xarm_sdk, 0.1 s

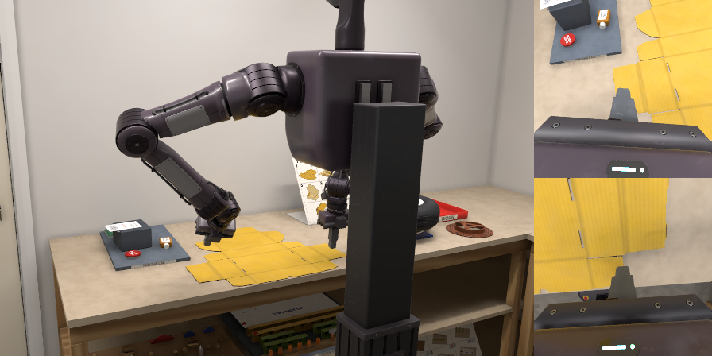R 388 -201 67, 12 0 -99, -1 -100 0, 0. L 425 233 129, 71 0 -71, -18 -96 -19, 0. Base. Camera -1006 746 664, 87 -44 -22, -44 -90 1
right.set_servo_cartesian([388.2, -201.0, 67.0, 179.9, -6.9, -0.4])
right.set_gripper_position(0)
left.set_servo_cartesian([424.7, 232.7, 129.3, -164.9, -43.0, -21.2])
left.set_gripper_position(0)
base.move(0.0, 0.0, 0.0)

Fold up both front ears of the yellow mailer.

right.set_servo_cartesian([385.8, -202.2, 64.4, 180.1, -5.2, -0.1])
right.set_gripper_position(1)
left.set_servo_cartesian([416.4, 229.9, 113.8, -171.2, -35.3, -14.7])
base.move(0.1, 0.0, 0.0)
